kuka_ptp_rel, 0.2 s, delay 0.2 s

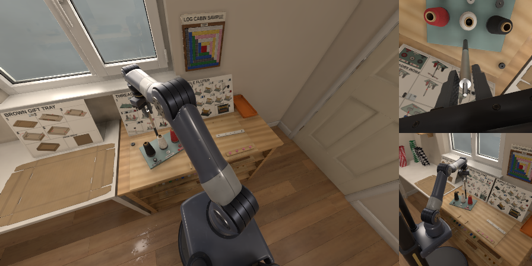R joints -22 53 42 0 85 159, 622 233 1026, 0 0 -100, -69 73 0, 23. Torso joints 513. Base. Camera 14 131 1533, 60 -19 -78, -31 -95 0

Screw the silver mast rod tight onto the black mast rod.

PTP_REL {A1 0.09, A2 0.10, A3 -0.10, A4 -0.02, A5 0.08, A6 -6.98}
GRIP(30.0)
